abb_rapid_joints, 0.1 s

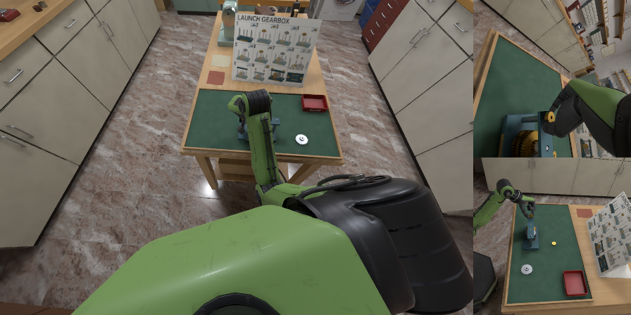R joints 17 -1 119 -94 -40, 535 -170 127, 19 -36 -91, 86 51 -3, 14, tips 16 27 125, 15 67 126, 7 45 64, -10 43 56. Torso joints 685. Base. Camera 110 -18 639, 43 -13 -89, -29 -96 0
MoveAbsJ [16.9,-1.3,118.9,-93.9,-39.5], vmax, fine, tool0;
g_MoveTo 13.5;
Set_thumb [16.3,27.3,124.5];
Set_index [15.3,66.6,125.9];
Set_middle [6.7,45.0,63.7];
Set_ring [-10.2,43.1,55.8];
Set_torso [684.7];
Set_base [0.0,0.0,0.0];

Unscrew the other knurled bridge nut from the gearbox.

MoveAbsJ [18.7,1.2,117.6,-96.9,-10.8], vmax, fine, tool0;
g_MoveTo 18.8;
Set_thumb [16.3,24.1,124.5];
Set_index [15.3,70.6,125.9];
Set_middle [6.6,46.0,66.7];
Set_ring [-10.2,41.0,59.8];
